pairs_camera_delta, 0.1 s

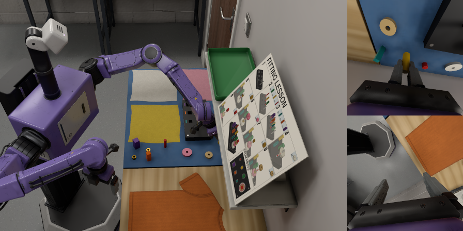R -255 251 1258, -3 66 75, 92 30 -23, 94. L 222 104 1641, 46 58 68, -4 -75 66, 18. Base. Camera 1367, 2 -66 -75

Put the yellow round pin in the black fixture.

R: position x=+0 y=-1 z=+0 | L: position x=-14 y=-36 z=+21 rotation rx=+0.0 ry=-0.2 rz=+0.1 grip=-18 | base forward=+0 left=+0 turn_left=+0.0
